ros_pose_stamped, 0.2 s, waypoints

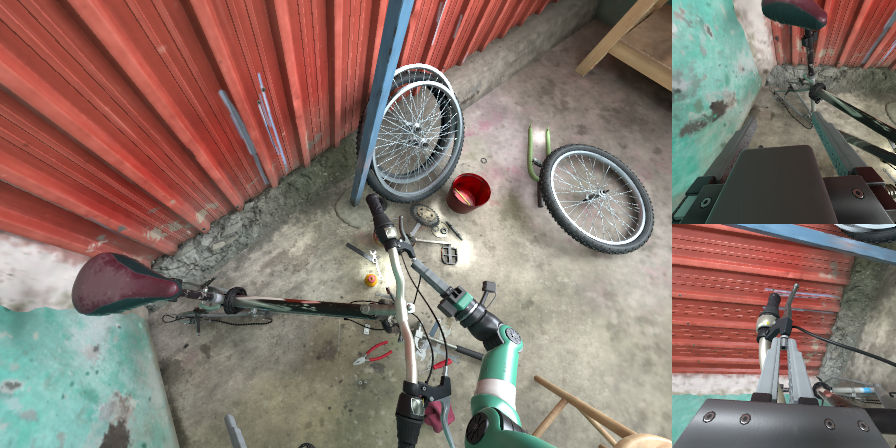R 309 -274 637, 94 32 -9, -8 -4 -100, 9. L 163 278 674, 68 33 -66, 43 -90 0, 80. Base. Camera 251 -23 1326, 33 -15 -93, -41 -91 0
right_pose: {position: {x: 0.3086, y: -0.2739, z: 0.6372}, orientation: {x: -0.602, y: 0.426, z: -0.394, w: 0.548}}
right_gripper: {position: 0.0095}
left_pose: {position: {x: 0.1630, y: 0.2782, z: 0.6741}, orientation: {x: -0.888, y: -0.203, z: -0.402, w: 0.093}}
left_gripper: {position: 0.0800}
base: {forward: 0.0000, left: 0.0000, turn_left: 0.000}

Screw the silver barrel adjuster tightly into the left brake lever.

right_pose: {position: {x: 0.3094, y: -0.2742, z: 0.6369}, orientation: {x: -0.521, y: 0.473, z: -0.351, w: 0.618}}
right_gripper: {position: 0.0067}
left_pose: {position: {x: 0.1635, y: 0.2792, z: 0.6741}, orientation: {x: -0.888, y: -0.203, z: -0.402, w: 0.093}}
base: {forward: -0.0002, left: -0.0001, turn_left: 0.000}
